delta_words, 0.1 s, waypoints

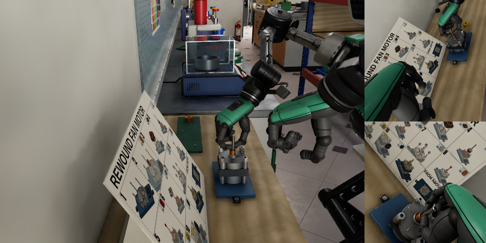R 121 408 761, -1 100 -8, -93 -4 -36, 0, tips 18 37 105, 20 55 107, 6 43 71, -9 40 63, -21 39 57. L 181 272 473, -1 100 1, 69 2 -72, 8, tips 18 -30 106, 18 -64 108, 6 -43 74, -10 -40 66, -21 -39 59. Base. Camera 1363, -1 39 92, 100 3 0

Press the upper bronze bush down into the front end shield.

R right 0 open 1t500502499i500497499m500500496r500500496l501501498 L right 1 away 1 open 1t500500500i500500500m500500500r500500500l500500499 B500500500
